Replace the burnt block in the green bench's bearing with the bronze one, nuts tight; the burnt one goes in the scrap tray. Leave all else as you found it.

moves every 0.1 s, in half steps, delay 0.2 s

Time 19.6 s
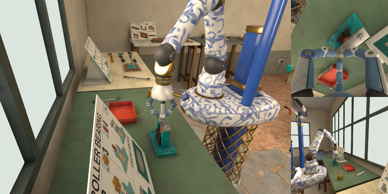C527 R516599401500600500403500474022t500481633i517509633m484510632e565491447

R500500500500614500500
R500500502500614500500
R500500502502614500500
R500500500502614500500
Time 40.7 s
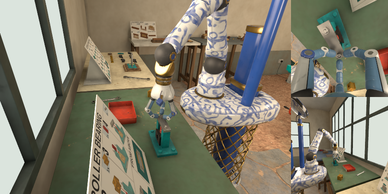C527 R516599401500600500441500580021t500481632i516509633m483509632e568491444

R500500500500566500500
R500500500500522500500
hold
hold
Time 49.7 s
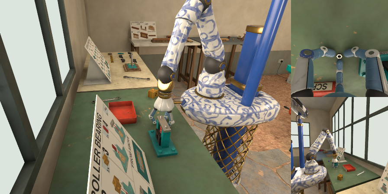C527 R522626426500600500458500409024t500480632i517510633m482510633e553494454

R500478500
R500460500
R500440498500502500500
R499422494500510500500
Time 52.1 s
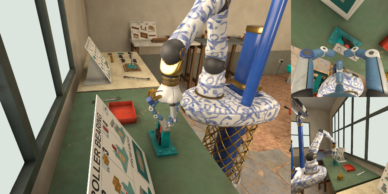C527 R520593385500600500478500598025t500480632i517510633m482510633e567494440

hold
R500500500
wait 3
R498506500500498500500t500502500i498499499m502499499
R498512500500496500500t500504498i495497497m505497497
R498518500500496500500t500501499i499499499m502499499
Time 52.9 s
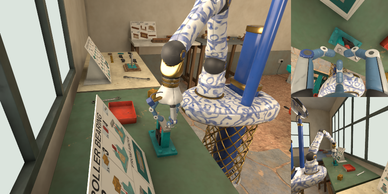C527 R520594385500600500478500598024t500480632i517510633m482510633e566494440

R500520500500496500500t500499501i501500501m499500501
R500518500
R500516500
R500510500
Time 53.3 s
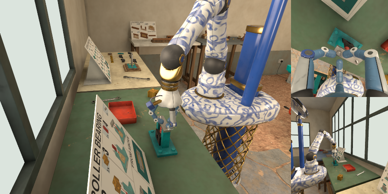C527 R520598385500600500475500597020t500481632i516509632m484509632e565495438

R500506500
hold
hold
hold
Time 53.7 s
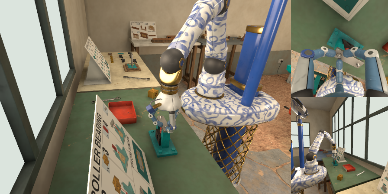C527 R520600385500600500475500597022t500481633i516509632m483509633e565495438

R500500500500498500500t500505500i496498500m505498500
hold
R500500500500496500500t500505500i496498500m505497500
Rt500505500i496498500m505497500
R500498500500496500500t500499500i496498500m504497500
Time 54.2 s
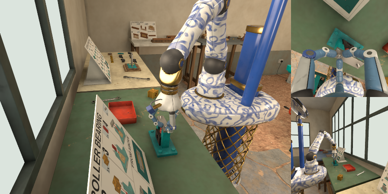C527 R520600385500600500474500597014t500485633i513508632m487508633e565496438

R500500502500488500500i496497500m500500499
R500500500500450500500t500502498i499499499m502499498
R500500500498408500500t500506497i497498497m505498496
R500500500498388500500t500507496i495497495m508496495
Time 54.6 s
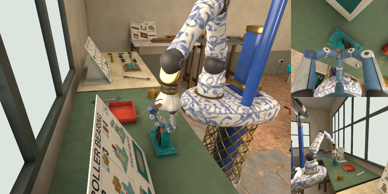C527 R520600385500600500465500594010t500485633i510506633m489506633e564495438

R500500502500386500500t500507497i494495495m508495495
R500500500500386500500t500506497i493495495
R500500500498384500500m506495496
R500500500498386500500i492496494
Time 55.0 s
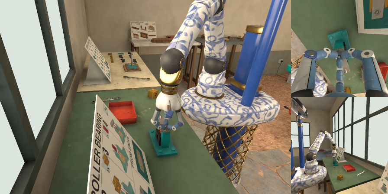C527 R520600385500600500407500538008t500487632i511506633m491506632e560495441

R500500500500388500500
R500500500500386500500
R502500502498384500500
R502500502498386500500
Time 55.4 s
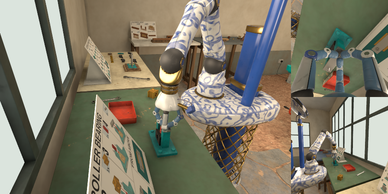C527 R519600385500600500411500455008t500488633i511506633m491506632e556496444

R502500502500386500500
R500500502500386500500
R500500502500386500500
R502500502498386500500
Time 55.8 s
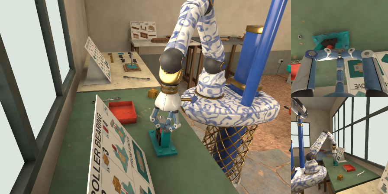C527 R519599385500600500477500403008t500488632i510506632m491507633e551497448

R502500502498386500500
R500500502498386500500
R500500502500386500500
R500500502500386500500e466518521
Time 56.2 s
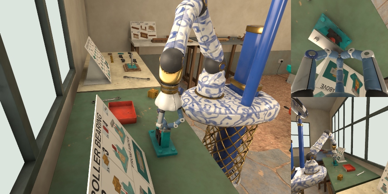C527 R519599385500600500559500419007t500488632i510506632m490507633e546499451

R500500502498388500500
R500500502498386500500
R502500502498384500500
R502500502498384500500
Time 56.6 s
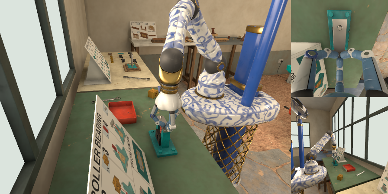C527 R519599385500600500600500503007t500488632i510506632m490506633e539503455

R500500502498394500500
R500500502498434500500
R500500502500476500500
hold
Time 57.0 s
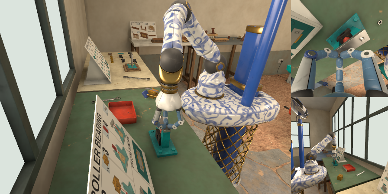C527 R519599385500600500573500568007t500488633i510505632m490506633e534507459

hold
Rt500504498i495497496m505496496
R500500502500504500500t500501499i498499499m502499499
R500498502500506500500t500499500i501500500m499500500
R500494502500512500500t500498500i501501500m499501500
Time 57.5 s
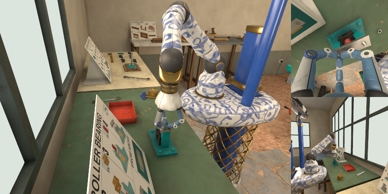C527 R519599385500600500573500569007t500487633i510505632m490506633e534507459

R500496500500550500500t500498500i502502500m498501500
R500498500500592500500t500497500i503502500m497502500
R500500500502612500500t500495500i505503500m494503500
R500500500502616500500
